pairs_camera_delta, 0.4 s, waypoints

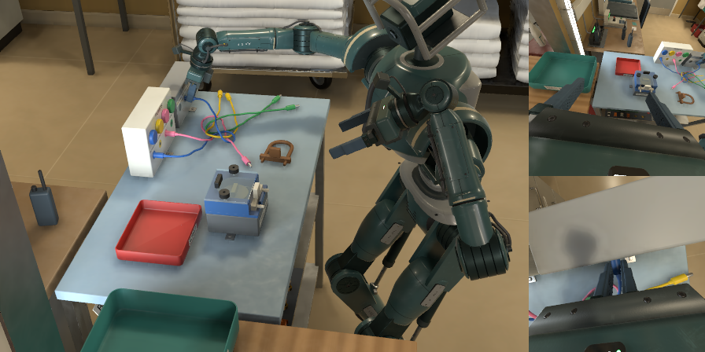R -233 -253 2234, -29 72 62, 19 -60 78, 14. L 154 -75 1409, -83 35 44, 24 -49 84, 110. Base. Camera 1189, -4 -80 -60

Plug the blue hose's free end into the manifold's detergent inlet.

R: position x=+2 y=-1 z=-1 rotation rx=+0.4 ry=-1.5 rz=+2.3 grip=-14 | L: position x=-4 y=+0 z=+1 rotation rx=-0.1 ry=+0.2 rz=-0.2 | base forward=+1 left=+0 turn_left=+0.1
